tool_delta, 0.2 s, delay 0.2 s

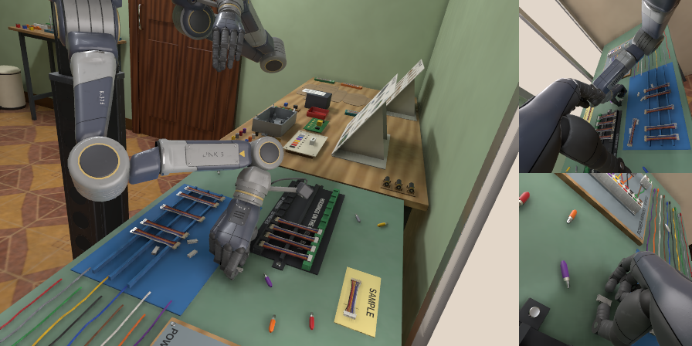R 15 492 560, -1 100 -1, -35 -2 -94, 8, tips 17 31 106, 18 63 108, 6 43 73, -10 41 64, -22 40 57. L -81 172 934, 1 97 -26, -6 26 96, 96, tips 15 12 123, 21 -106 124, 4 -106 125, -13 -107 122, -28 -104 102. Base. Camera 490, 5 44 90, 99 -12 0

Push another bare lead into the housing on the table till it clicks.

R502501480500500496501t500500500i500500500m499500501r500500501l500499501 L500500500 B500500500
